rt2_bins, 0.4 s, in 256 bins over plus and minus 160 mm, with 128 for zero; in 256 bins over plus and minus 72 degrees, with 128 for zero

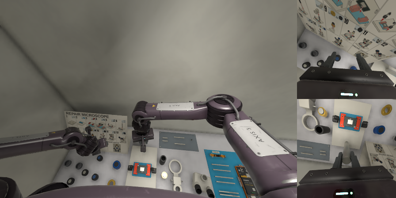R 374 60 186, -2 0 -100, -25 97 0, 24. L 340 323 154, 31 15 -94, 42 -91 0, 66. Base. Head 5 48. Camera 135 10 837, 67 6 -74, 9 -100 0

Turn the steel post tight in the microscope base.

0 128 128 128 128 128 127 175 128 128 128 128 128 128 102 128 128 128 128 128
